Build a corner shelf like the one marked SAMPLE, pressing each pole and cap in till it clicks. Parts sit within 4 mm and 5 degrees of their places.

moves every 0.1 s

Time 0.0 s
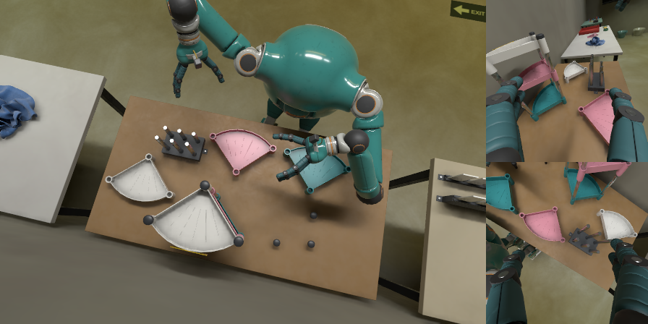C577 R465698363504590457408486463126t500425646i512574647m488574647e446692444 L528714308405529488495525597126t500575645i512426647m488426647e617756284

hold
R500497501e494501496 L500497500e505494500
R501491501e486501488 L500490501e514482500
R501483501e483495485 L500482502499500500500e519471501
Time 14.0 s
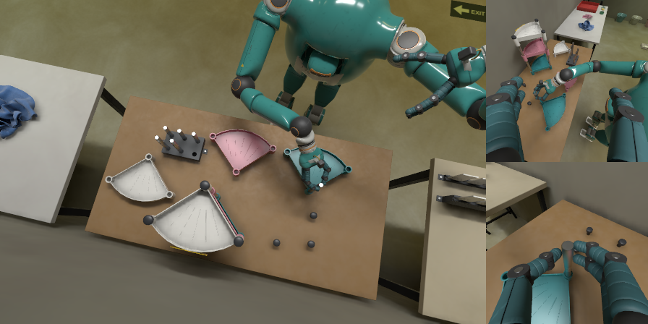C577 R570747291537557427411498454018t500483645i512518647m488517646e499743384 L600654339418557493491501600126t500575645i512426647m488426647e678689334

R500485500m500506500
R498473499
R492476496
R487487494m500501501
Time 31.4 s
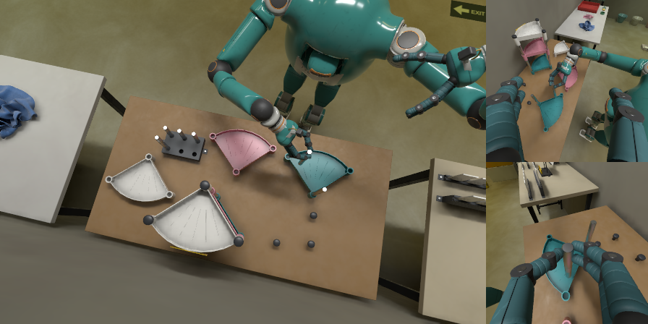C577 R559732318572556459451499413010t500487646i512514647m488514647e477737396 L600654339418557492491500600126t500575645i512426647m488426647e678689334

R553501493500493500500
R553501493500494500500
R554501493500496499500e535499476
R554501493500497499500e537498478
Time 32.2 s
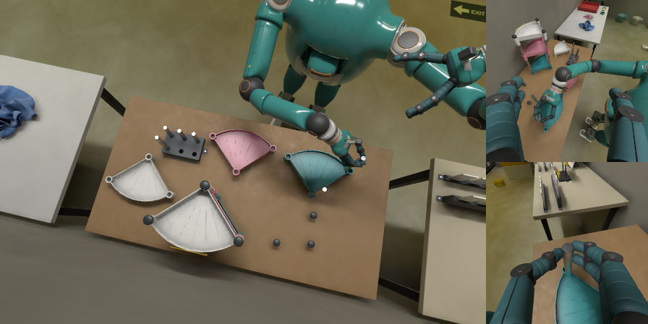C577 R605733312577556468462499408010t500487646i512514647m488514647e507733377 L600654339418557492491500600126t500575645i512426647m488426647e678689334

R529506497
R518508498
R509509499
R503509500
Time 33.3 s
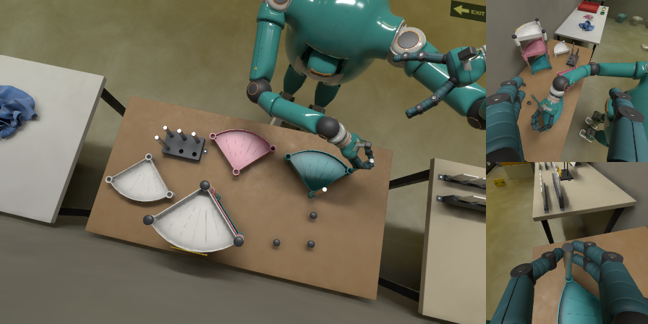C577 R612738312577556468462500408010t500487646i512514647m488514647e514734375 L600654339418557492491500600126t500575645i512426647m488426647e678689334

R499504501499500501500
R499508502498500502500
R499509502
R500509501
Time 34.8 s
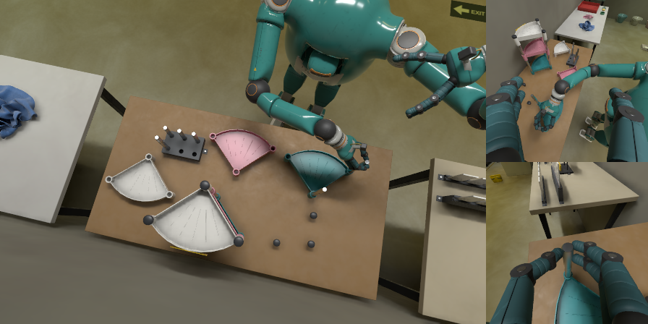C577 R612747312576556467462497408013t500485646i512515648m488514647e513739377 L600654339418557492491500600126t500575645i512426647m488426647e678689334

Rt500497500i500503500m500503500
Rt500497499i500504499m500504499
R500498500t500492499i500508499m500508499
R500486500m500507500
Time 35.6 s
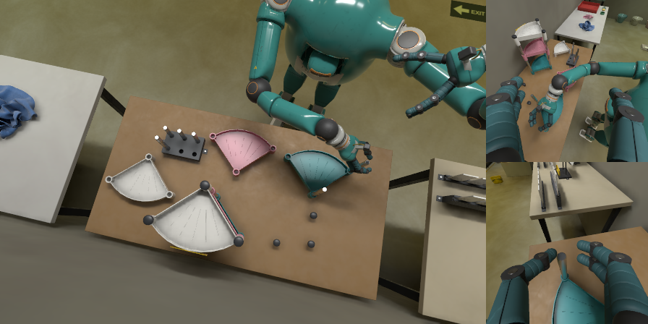C577 R610738309576557467462497408030t500476645i512523647m488523647e513733375 L600654339418557492491500600126t500575645i512426647m488426647e678689334

R495505491
R497510495501500501500
R498514498501501502500
R497516499502501503500e502507502
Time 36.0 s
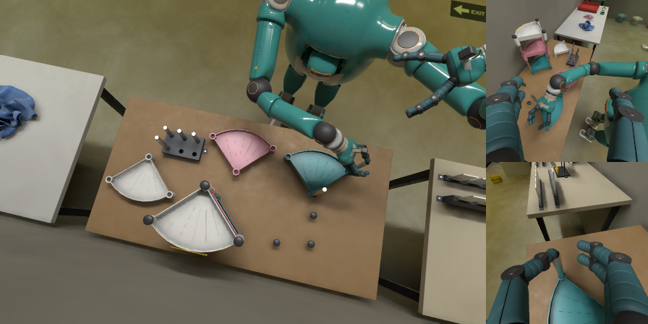C577 R609740307576557467462498408029t500477645i512523647m488523647e514733375 L600654339418557492491500600126t500575645i512426647m488426647e678689334

R496521499
R497522498502500504500
R497519497t500497502
R499508498499500503500
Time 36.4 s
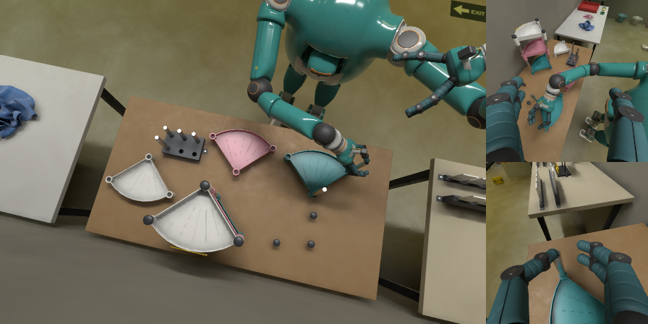C577 R609740307576557469462500408029t500477644i512523647m488523647e515734375 L600655339418557492491500600126t500575645i512426647m488426647e678689334

R501497500497500501500
R502492501t500497502
R503490504
R506495511t500501500
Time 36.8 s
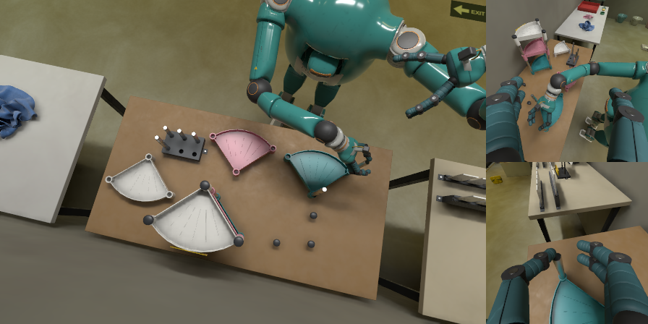C577 R610738309576557467462498408032t500474646i512523647m488523647e514733375 L600654339418557492491500600126t500575645i512426647m488426647e678689334

R508505516
R505520512
R501531506
R500523502
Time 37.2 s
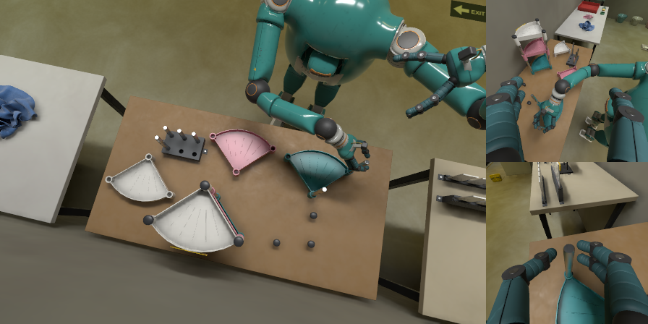C577 R612747313575557467462497408030t500476646i512523647m488523647e513738377 L600654339418557492491500600126t500575645i512426647m488426647e678689334

R500508500
hold
R500501500
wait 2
R500501500t500506500i500495500m500496500
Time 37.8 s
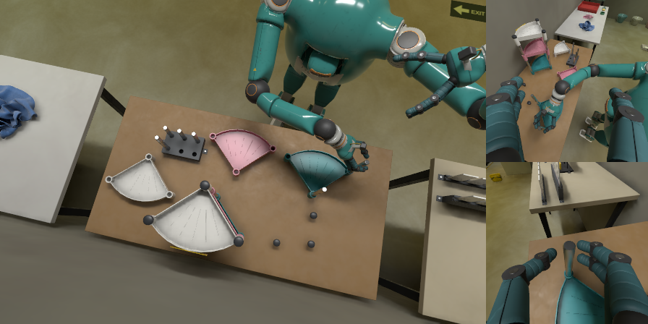C577 R612747313575557467462497408030t500476646i512523647m488523647e513739377 L600654339418557492491500600126t500575645i512426647m488426647e678689334

Ri500494500m500495500
R501501499t500506500i500494500m500495500
Rt500507500i500494500m500495500
Rt500506500i500494500m500495500
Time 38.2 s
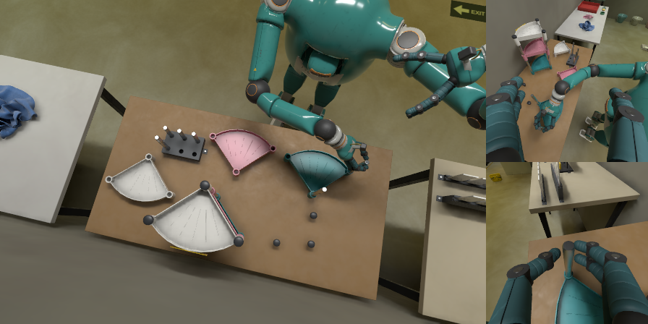C577 R612748312575557467462497408018t500483646i512517647m488518647e513739377 L600654339418557492491500600126t500575645i512426647m488426647e678689334

Rt500506499i500494499m500495500
Rt500501499i500499499m500495500
Rt500503499i500497499m500499500
Rt500508497i500493498m500496498
Rt500513495i500490497m500493497
R500497500t500515494i500488496m500490496
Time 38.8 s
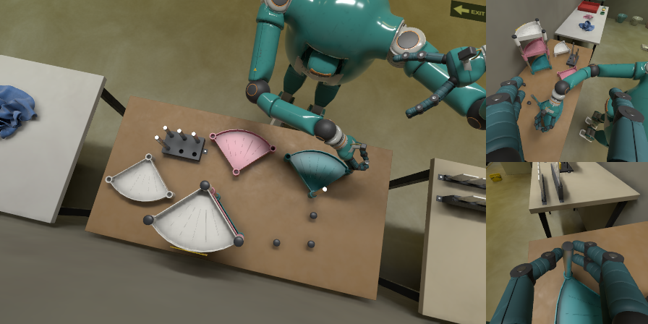C577 R612748313575557467462497408012t500486646i512515647m488515647e513739377 L600654339418557492491500600126t500575645i512426647m488426647e678689334

R500494500
R500494500i500488495
hold
hold
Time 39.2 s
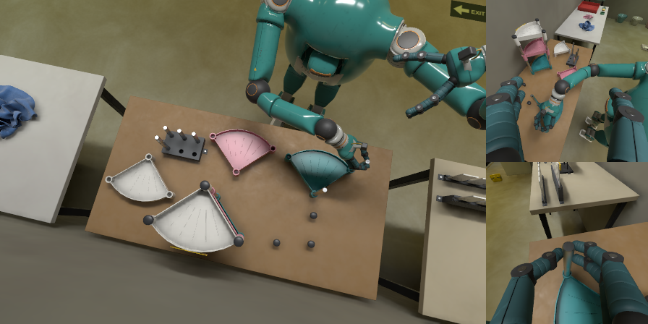C577 R612746313575557467462497408011t500487646i512515647m488514647e513738377 L600654339418557492491500600126t500575645i512426647m488426647e678689334

hold
R500503500t500507497i500494498m500495498
R500506500t500501500i500499500m500499500
R499506500t500498500i500501500m500502500
R499501501t500497500i500503500m500503500
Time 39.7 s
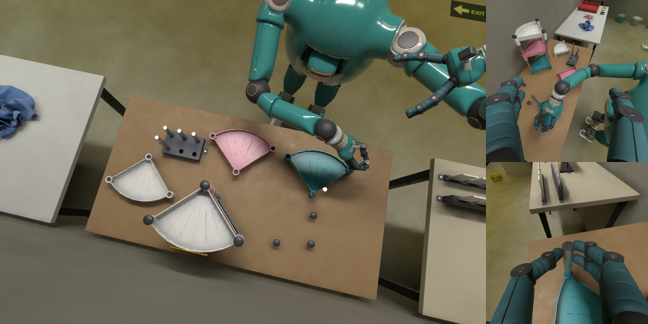C577 R612748313575557467462497408013t500485646i512516648m488515647e513739377 L600654339418557492491500600126t500575645i512426647m488426647e678689334

R496493502t500497500i500504500m500504500
R494486502t500492499i500508499m500508500
R491484503t500485499i500514499m500514500
R488485504i500511500m500511500
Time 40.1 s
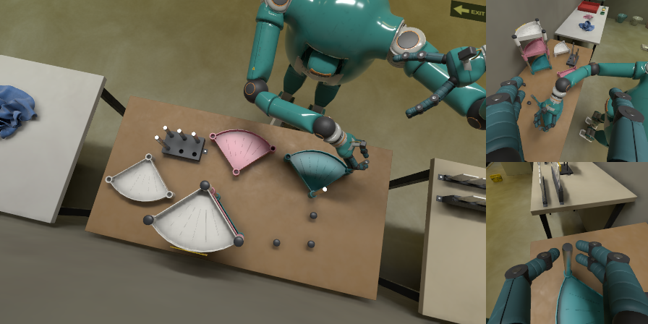C577 R610743314575557467462497408029t500477646i512523647m488523647e511737377 L600654339418557492491500600126t500575645i512426647m488426647e678689334

R479489505i500507500e485501505
R469494505500501500500t500497500
R459497507
R452498509500502499500
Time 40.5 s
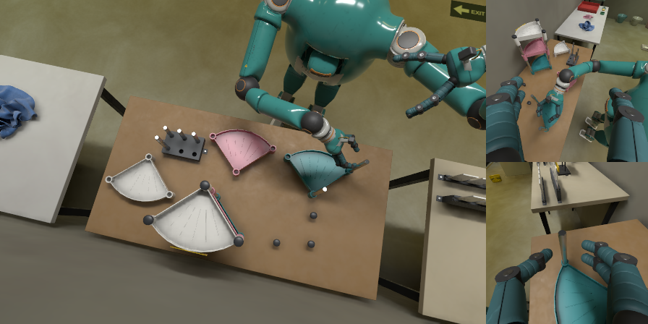C577 R597740316575557466461497408044t500469645i512530647m488530647e501738381 L600654339418557492491500600126t500575645i512426647m488426647e678689334

R449498509500502499500
R448499509501502500500
R448499509501503500500
R448500509500504500500e469506527
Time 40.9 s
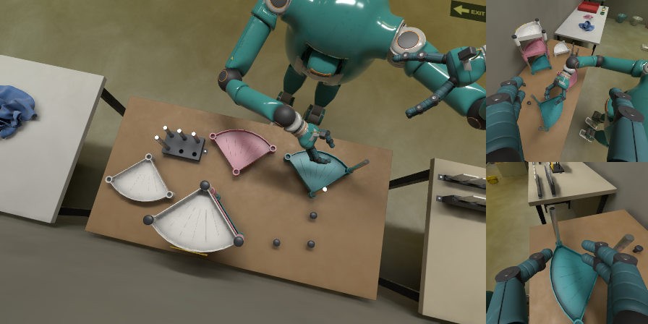C577 R574739320574556463457498410044t500469645i512530647m488530647e485740391 L600654339418557492491500600126t500575645i512426647m488426647e678689334

R447500509500504500500
R447500509500504500500
R448500509500505500500
R448500509501506500500
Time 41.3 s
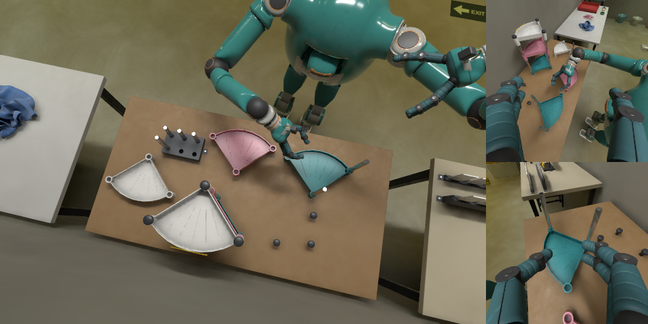C577 R551739323571556458451497413044t500469645i512530647m488530647e472741404 L600654339418557492491500600126t500575645i512426647m488426647e678689334

R447500509501507500500
R448500509500508500500
R448501509500508500500
R448501509500509500500
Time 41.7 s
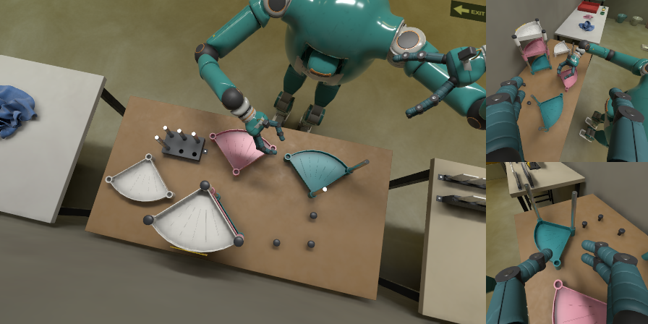C577 R527739327566556450441498419044t500469645i512530647m488530647e462740418 L600654339418557492491500600126t500575645i512426647m488426647e678689334

R448502509500510500500e486499532
R448502509500511500500e489500531
R448503509500512500500
R448503509500512500500
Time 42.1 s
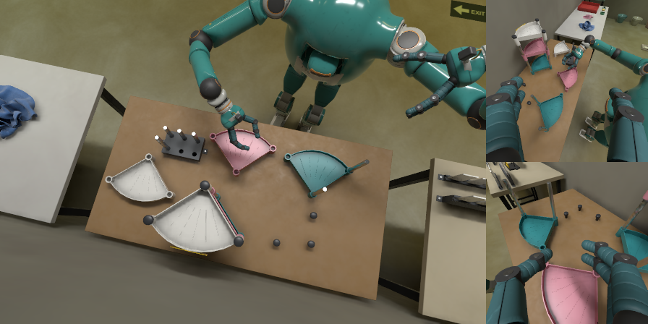C577 R504740330557556440428498430044t500469645i512530647m488530647e456740432 L600654339418557492491500600126t500575645i512426647m488426647e678689334

R448503510500513500500
R448503510501514500500
R448503509501514500500
R449503509500515500500
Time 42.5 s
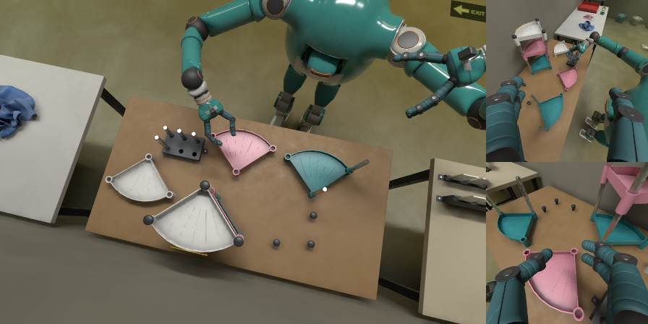C577 R481741334544556430416499446044t500469645i512530647m488530647e453737445 L600654339418557492491500600126t500575645i512426647m488426647e678689334

R449503509500516500500
R449502509500516500500
R448502509500516500500
R448503509500516500500
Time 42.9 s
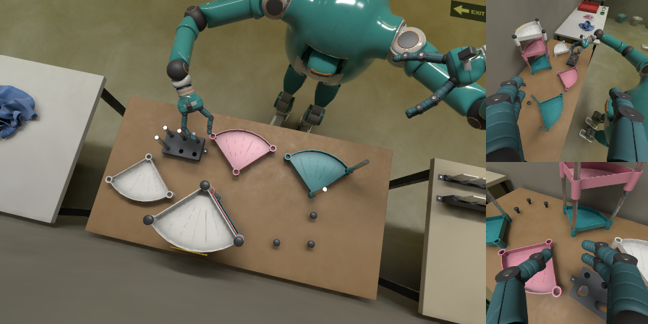C577 R458742337527556421405499468044t500469645i512530647m488530647e452734454 L600654339418557492491500600126t500575645i512426647m488426647e678689334

R448504508500516500500
R448504508500515500500e500498507
R449504508500514500500e500499504
R451504507500513501500e499498501
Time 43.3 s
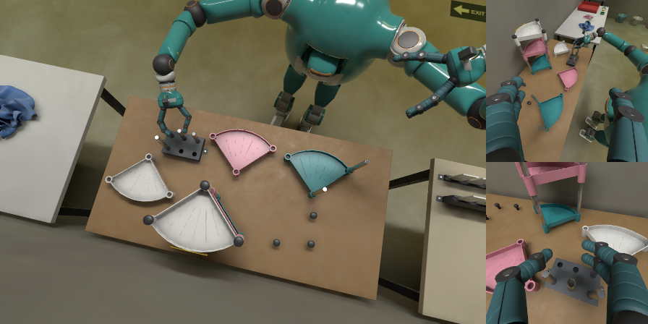C577 R435744341509556417401500489044t500469645i512530647m488530647e452733457 L600654339418557492491500600126t500575645i512426647m488426647e678689334

R457504506501511501500
R464503504500509500500
R475504502500506500500
R485505500
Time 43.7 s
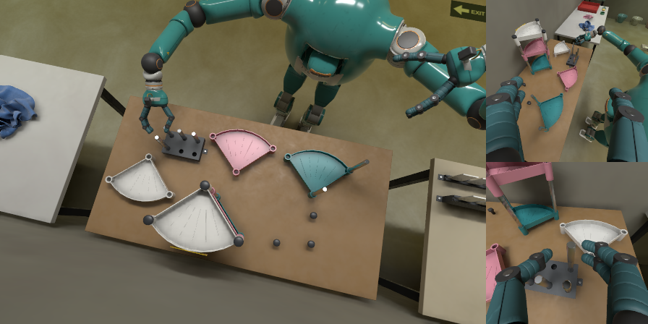C577 R419746342498556417400500503044t500469645i512530647m488530647e451732456 L600654339418557492491500600126t500575645i512426647m488426647e678689334

R493502500500501501500
R498501500
hold
hold
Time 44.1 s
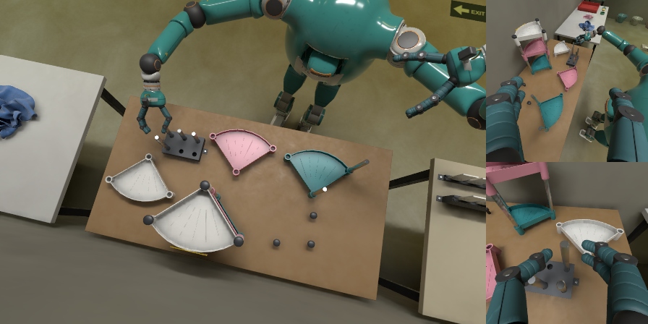C577 R417746342497556417400499504044t500469645i512530647m488530647e451732456 L600654339418557492491500600126t500575645i512426647m488426647e678689334

hold
R501507493t500505501i500494500m500495500
R502514488
R501515488t500505500m500495500
R501512491t500506500i500494500m500495500
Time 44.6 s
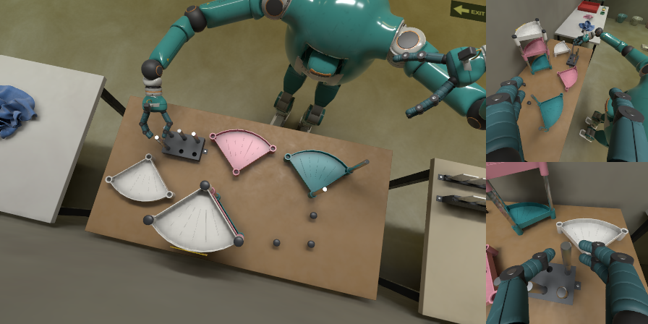C577 R417751338497556417400500503035t500474646i512525647m488526647e452735452 L600654339418557492491500600126t500575645i512426647m488426647e678689334

R501505495t500506500i500494500m500495500
Rt500506500i500494500m500495500
Rt500506500i500494500m500495500
R500501500t500506500i500494500m500495500
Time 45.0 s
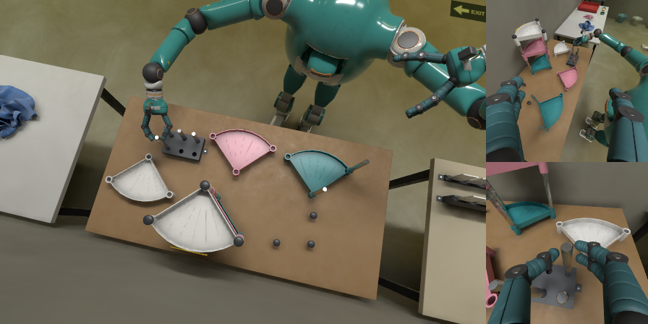C577 R418752337497556417400499503022t500480646i512519647m488520647e452735451 L600654339418557492491500600126t500575645i512426647m488426647e678689334

Rt500506500i500494500m500495500
Rt500506500i500494500m500494500
Rt500501500i500499500m500494500
Rt500500499i500499499m500494500
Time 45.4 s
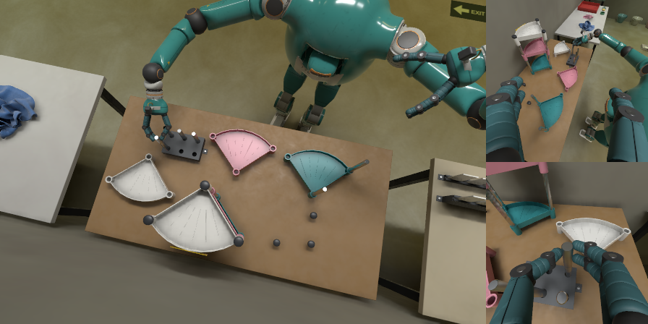C577 R418752337497556417400500503013t500485646i512516648m488514647e452735451 L600654339418557492491500600126t500575645i512426647m488426647e678689334

Rt500503499i500496499m500499500
Rt500510496i500492497m500496498
Rt500517494i500488496m500492496
R500498500t500519491i500485494m500488494
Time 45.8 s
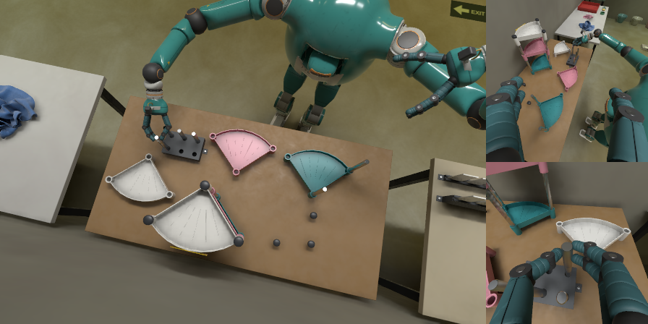C577 R418752337497556417400500503011t500486646i512515647m488513647e452735451 L600654339418557492491500600126t500575645i512426647m488426647e678689334

R499491500t500518492
R499482500m500488495
R500475500
R502472499
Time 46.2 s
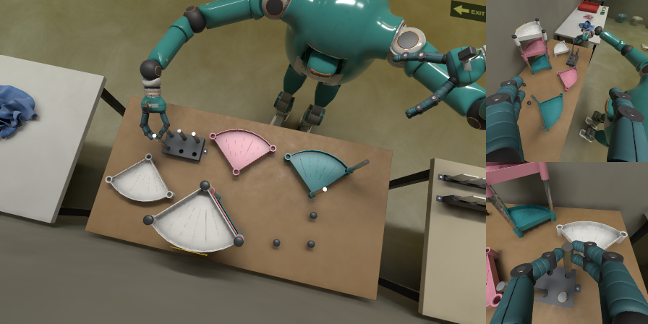C577 R417746337497556417400500503010t500487645i512515647m488513646e451732451 L600654339418557492491500600126t500575645i512426647m488426647e678689334

R507477499500499500500
R514484498500498500500
R525488497500495500500
R537490496500492500500
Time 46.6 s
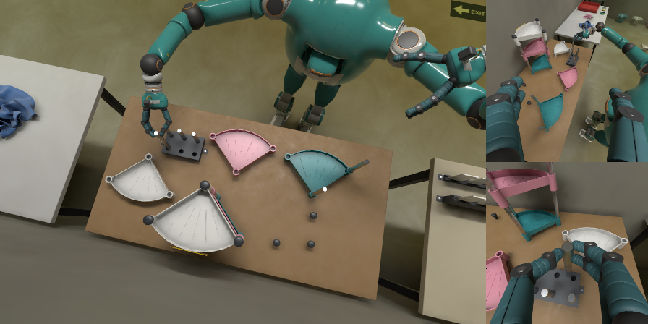C577 R424738336500556417400499500010t500487645i512515647m488513646e450728451 L600654339418557492491500600126t500575645i512426647m488426647e678689334

R545490495500489500500e501502499
R550489494500487499500
R552489493500486499500
R553491494501485500500
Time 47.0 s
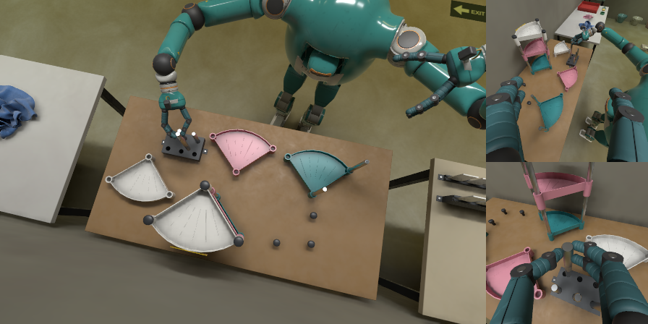C577 R445733334515556418402499482010t500487645i512515647m488513646e451729450 L600654339418557492491500600126t500575645i512426647m488426647e678689334

R553491494501485500500
R552490494500484500500
R552490494500484500500
R552490494501484500500
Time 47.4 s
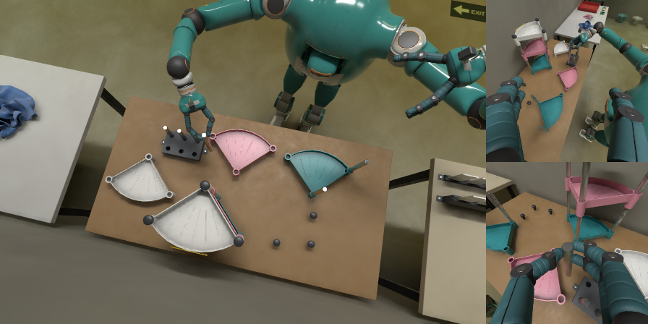C577 R469729332532557424409499460010t500487645i512515647m488513646e451729444 L600654339418557492491500600126t500575645i512426647m488426647e678689334

R553490495501484500500
R552490496500485500500
R550493498500486499500
R548497500500486499500
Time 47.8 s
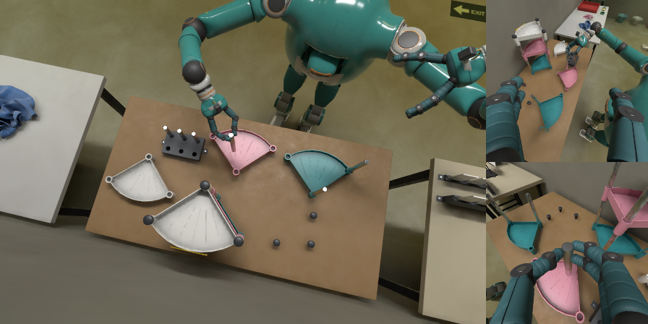C577 R492725331548558434420499440010t500487645i512515647m488513646e453729434 L600654339418557492491500600126t500575645i512426647m488426647e678689334

R549502499500487500500
R552506497500488500500
R553508495501488500500
R553508494501489500500
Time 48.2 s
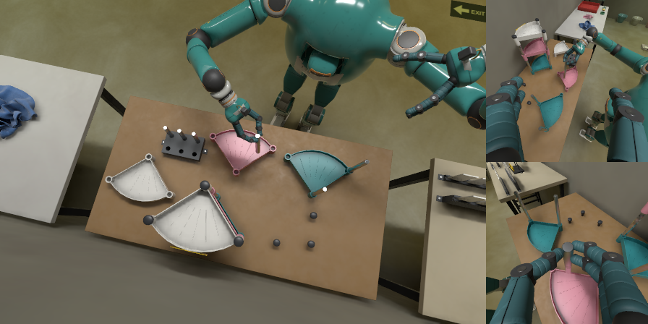C577 R514727331560558445433499426010t500487645i512515647m488512646e457732423 L600654339418557492491500600126t500575645i512426647m488426647e678689334

R553509494500490500500
R552510495500491500500
R547510495500493500500
R542510496500495500500
